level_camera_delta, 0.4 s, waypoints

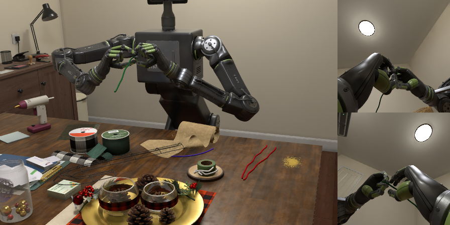R -147 250 1545, 99 0 -17, -1 -100 -7, 17, tips 15 31 124, 24 63 125, 6 62 125, -10 40 66, -22 39 60. L -144 244 1565, -96 0 -28, -1 100 1, 0, tips 17 -36 107, 20 -50 108, 7 -44 68, -10 -42 60, -21 -40 55. Camera 580, -1 29 96, 100 3 0

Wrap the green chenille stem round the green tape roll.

R498499499500500500499t500500499i500499500m500501500r500500499l500500500 L500500500t500497498i500503498m500500500r500500499l500500499
